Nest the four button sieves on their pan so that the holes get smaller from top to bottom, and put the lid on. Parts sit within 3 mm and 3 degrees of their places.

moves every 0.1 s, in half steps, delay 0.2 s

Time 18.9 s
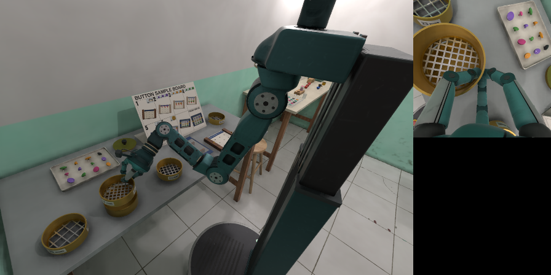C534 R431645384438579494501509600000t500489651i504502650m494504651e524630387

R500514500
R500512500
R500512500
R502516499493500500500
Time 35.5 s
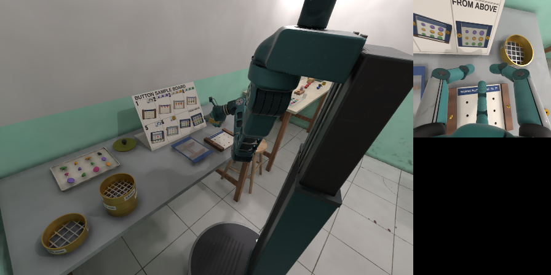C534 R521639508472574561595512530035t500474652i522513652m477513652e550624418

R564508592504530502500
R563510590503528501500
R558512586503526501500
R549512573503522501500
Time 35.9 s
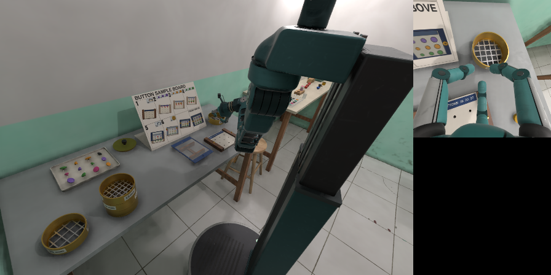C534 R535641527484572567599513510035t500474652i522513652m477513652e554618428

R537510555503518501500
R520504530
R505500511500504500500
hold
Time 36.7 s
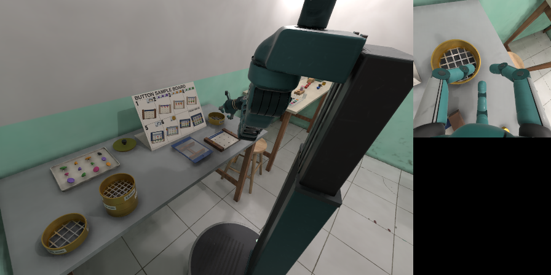C534 R545643541493572569599514495035t500474652i522513652m477513652e556612436

R500536507t500504500i496498500m504498500
R500550514
R498552518i496498499m504498499
R498550516t500510496i487493494m513493494
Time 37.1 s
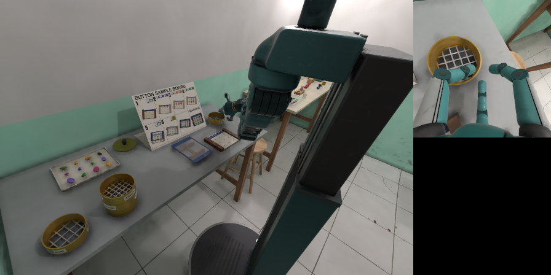C534 R545650543493572569599514495029t500478652i519511652m480512652e556611437

R499542513t500502500i497498499m503498499
R500522507t500506498i492495497m508495497
Rt500495502i507504503m494503503
R500500500t500496502
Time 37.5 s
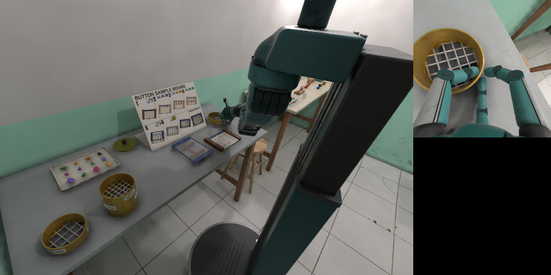C534 R545658546493572569599514495014t500483651i512507650m487508650e556607441

Ri507504503
hold
Rt500503500i499499501m501499501
Rt500505500i496498500m503498501
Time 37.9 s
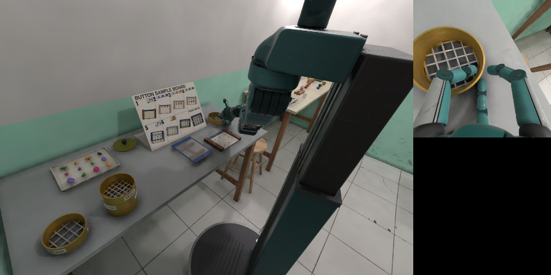C534 R545658546493572569599514495025t500479653i518510653m482510652e556607441

Rt500505500
Rt500505500i495497500m505497500
Rt500505500i496498500m505497500
Rt500505500i496498500m505497500
Rt500505500i495497500m505497500
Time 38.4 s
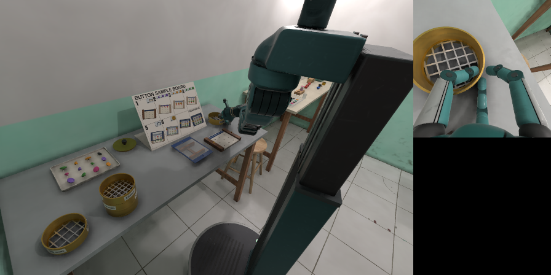C534 R545658546493572569599514495014t500485653i514508653m486508653e556607441

Rt500500499m505497500
Rt500499499i495497500m506497499
Ri495497500m506497499
Rt500507497i493496496m508495495
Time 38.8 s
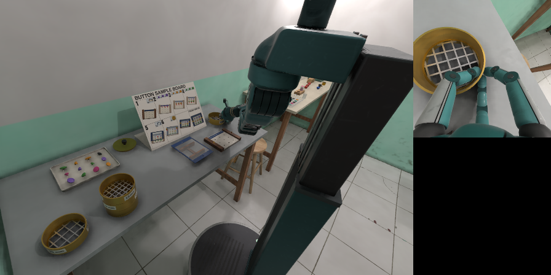C534 R545658546493572569599514495006t500487653i509505653m491505654e556607441

Rt500519490i480488484m522487483
Rt500528482i469482470m533481469
Rt500530480i467481467m535480465
hold
Rt500529480
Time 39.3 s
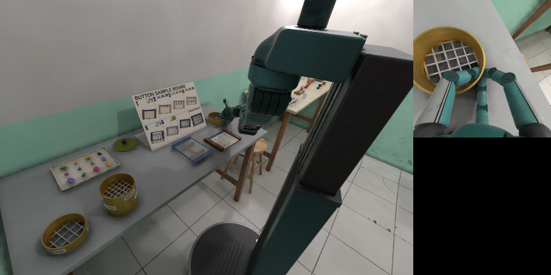C534 R545658546494572569599513495000t500489652i504503651m494504652e556607441

R500494500
R500474500501500502500
R500452500
R500442500
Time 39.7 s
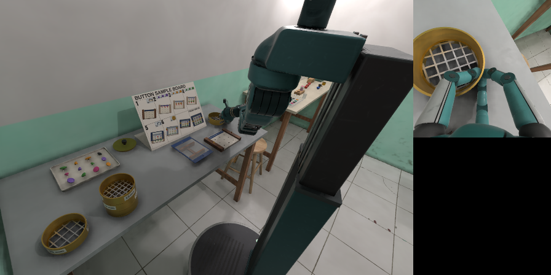C534 R545658546494572569599513495000t500489652i504502651m494504652e556607440

R501448497
R501466497
hold
hold
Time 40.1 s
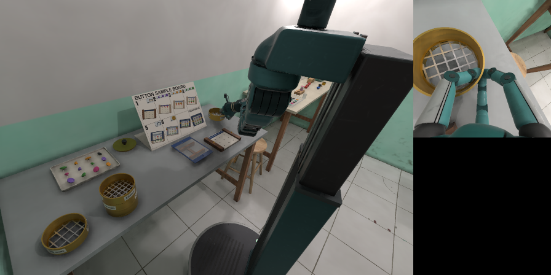C534 R545647546494572570599513495000t500489652i504502651m494503652e556608439

R500498500
hold
hold
R499496498
hold
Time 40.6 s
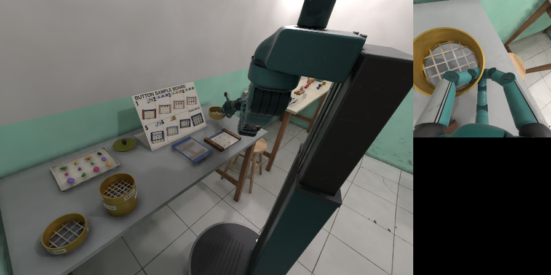C534 R545647546494572570599513495000t500489652i504502651m494503652e556608439

hold
hold
R497490473501492502500
R491482443501484502500
R485476416501478502500
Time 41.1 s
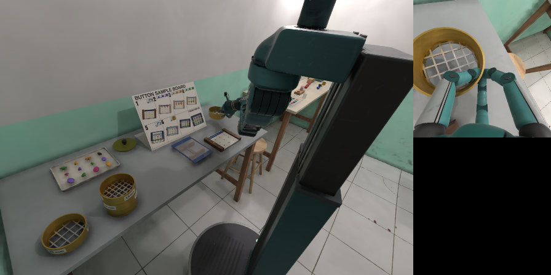C534 R545647546493572570599513496000t500489652i504502651m494503652e556609438

R476474403501474502500
R467478394500470500500
R460480394500470500500
R454484399501472502500
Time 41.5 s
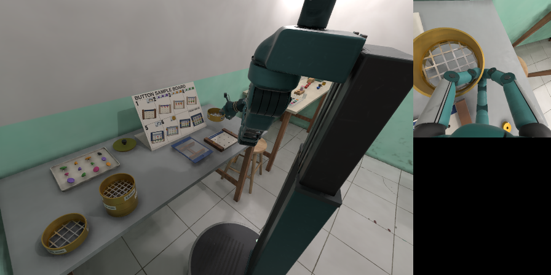C534 R541642528482571568598513512000t500489652i504502651m494503652e556619426

R447486400501474502500
R443488401500474500500
R439488402500474500500
R438488404500474500500
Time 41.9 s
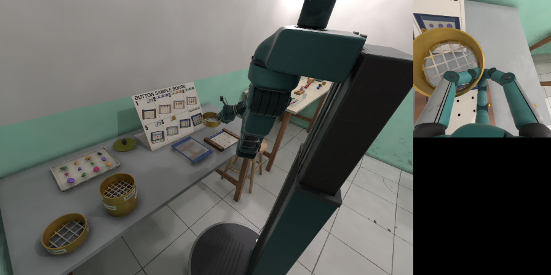C534 R529639505469571564594512533000t500489652i504502651m494503652e553626414

R436488405498474501500
R435486407498474501500
R431486409498476501500
R431486409500476500500
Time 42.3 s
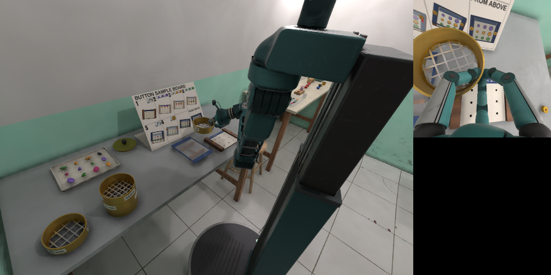C534 R517637488460571558588512547000t500489652i504502651m494503652e549630404

R431484409500474500500
R431482409498474501500
R431482412498474501500
R432484413500472500500
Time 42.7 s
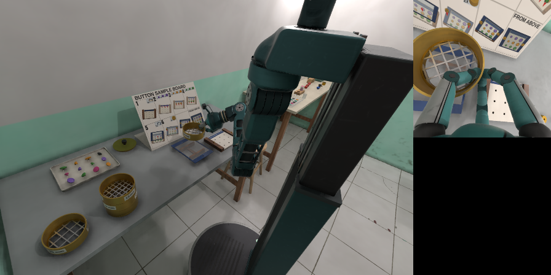C534 R503634469451571551579510561000t500489652i504502651m494503652e546632395

R432482413500470500500
R431480412498470501500
R431480412498470501500
R432480413499470503500
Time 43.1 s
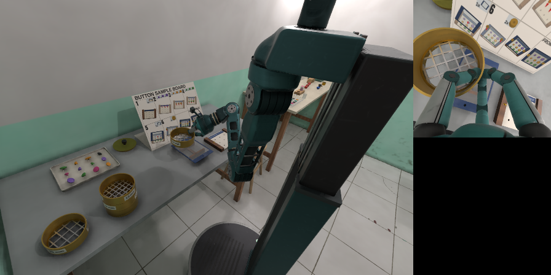C534 R488631451443572541565509575000t500489652i504502651m494503652e544633391

R432480413499468503500
R429480413499468503500
R428482414500470500500
R429484415500472500500
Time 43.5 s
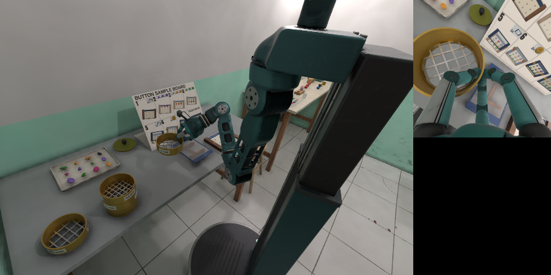C534 R474627433436571528548509587000t500489652i504502651m494503652e541633390

R429484415498472501500
R428488414498472501500
R426488415498474501500
R424492416499476498500
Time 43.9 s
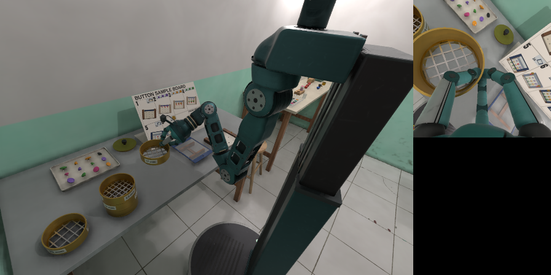C534 R459624415432572515530508595000t500489652i504502651m494503652e535632391

R424494416499476498500
R424498416498476501500
R428502421498478501500
R438504436498482501500
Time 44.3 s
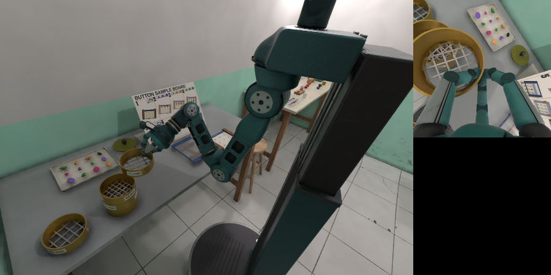C534 R444623397431573504513507599000t500489652i504502651m494503652e525630391

R450502451498486501500
R472500473
R491500489
hold
